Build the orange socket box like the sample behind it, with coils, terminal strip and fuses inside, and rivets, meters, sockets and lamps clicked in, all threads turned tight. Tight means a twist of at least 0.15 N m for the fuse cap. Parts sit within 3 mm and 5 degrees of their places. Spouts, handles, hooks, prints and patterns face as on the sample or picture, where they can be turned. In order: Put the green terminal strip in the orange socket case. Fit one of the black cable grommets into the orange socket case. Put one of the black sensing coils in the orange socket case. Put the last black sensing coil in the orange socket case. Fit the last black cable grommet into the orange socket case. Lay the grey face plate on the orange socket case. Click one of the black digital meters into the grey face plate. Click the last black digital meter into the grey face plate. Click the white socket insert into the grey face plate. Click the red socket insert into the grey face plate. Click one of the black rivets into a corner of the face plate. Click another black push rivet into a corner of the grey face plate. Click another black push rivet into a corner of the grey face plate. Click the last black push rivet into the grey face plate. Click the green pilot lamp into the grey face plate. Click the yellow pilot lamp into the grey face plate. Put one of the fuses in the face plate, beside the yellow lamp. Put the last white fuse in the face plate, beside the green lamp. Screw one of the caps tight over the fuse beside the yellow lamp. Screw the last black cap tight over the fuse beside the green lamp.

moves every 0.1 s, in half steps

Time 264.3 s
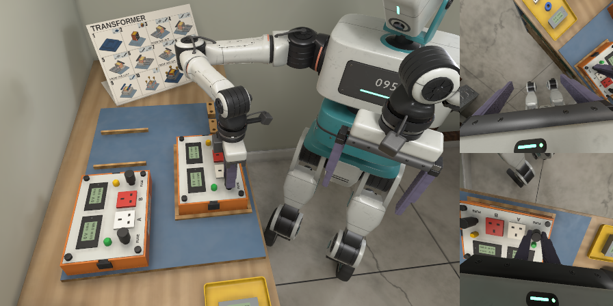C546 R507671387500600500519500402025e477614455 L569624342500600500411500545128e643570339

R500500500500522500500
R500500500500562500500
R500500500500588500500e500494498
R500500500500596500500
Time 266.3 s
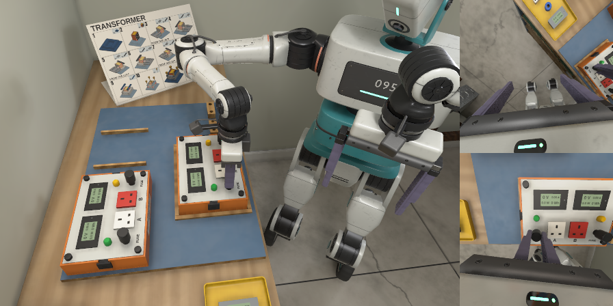C546 R506671387500600500508500600024e477614455 L569624342500600500411500545128e643571339

R500498500500574500500
R500498500500536500500
hold
hold
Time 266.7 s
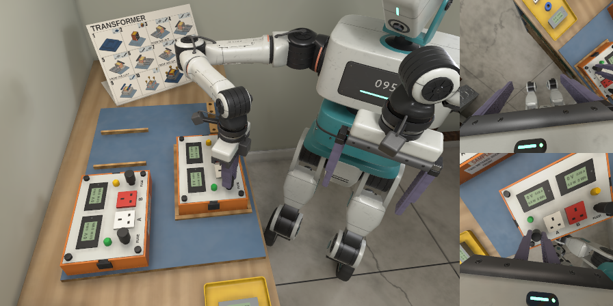C546 R506671387500600500540500592024e477614455 L569624342500600500411500545128e643571339

R500498500500504500511
hold
hold
hold
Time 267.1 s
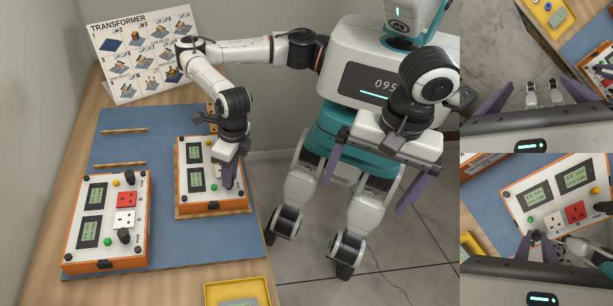C546 R506671387500600500541500591024e477614455 L569624342500600500411500545128e643571339

hold
hold
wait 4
R500502500
hold
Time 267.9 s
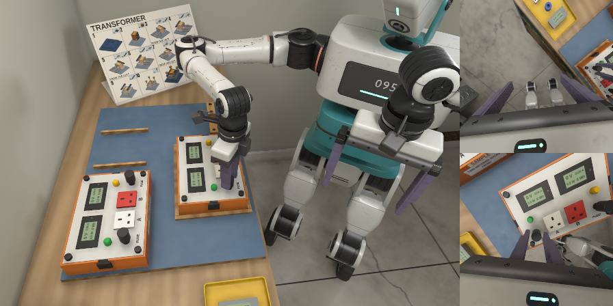C546 R506671387500600500542500591035e477614455 L569624342500600500411500545128e643571339

hold
hold
R500468500
R500436500500500498540
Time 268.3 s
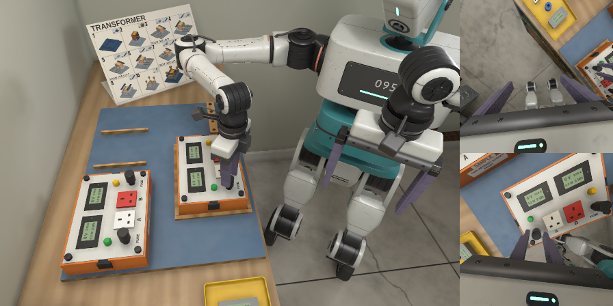C546 R506666387500600500542500591035e477613455 L569624342500600500411500545128e643571339

R502426500500500498540
R502428500500498500540
R500428500500498500540e501468486 Le502500500
R500428500500500500540e503458486
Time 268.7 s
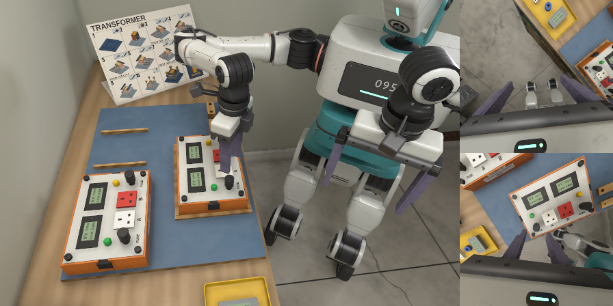C546 R506650387500600499541501591063e477608452 L569624342500600500411500545128e643571339

R500428500500500500540e505448490
R500432500502500500540e504448494
R500458500500500500540e504468494
R500488500500500500540
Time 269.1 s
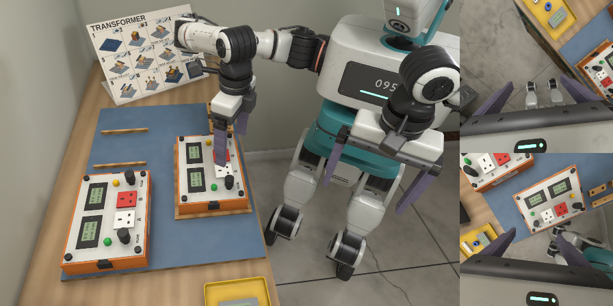C546 R507638387500600500541500591120e478598451 L569624342500600500411500545128e643571339

hold
hold
hold
hold
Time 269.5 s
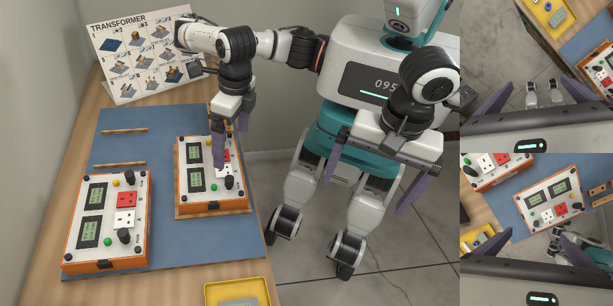C546 R507638387500600500541500591128e478598451 L569624342500600500411500545128e643571339

hold
hold
hold
hold
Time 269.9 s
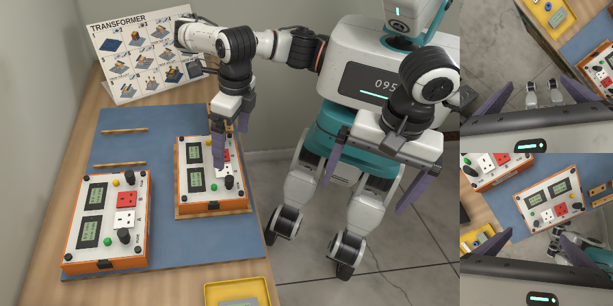C546 R507638387500600500541500591128e478598451 L569624342500600500411500545128e643571339

done
